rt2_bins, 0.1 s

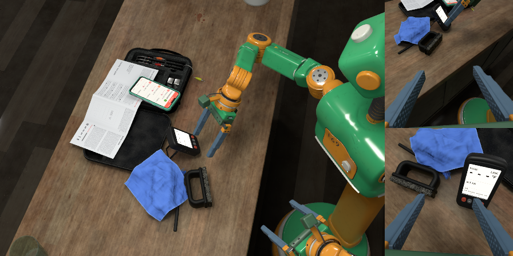R 413 -232 991, 55 11 -83, -1 -99 -13, 80. L 371 93 1092, 9 -81 -58, -97 -21 15, 80. Camera 672 398 2124, -19 -51 -84, -90 44 -7

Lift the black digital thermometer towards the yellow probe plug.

0 127 121 129 122 128 119 0 128 128 128 128 128 128 0
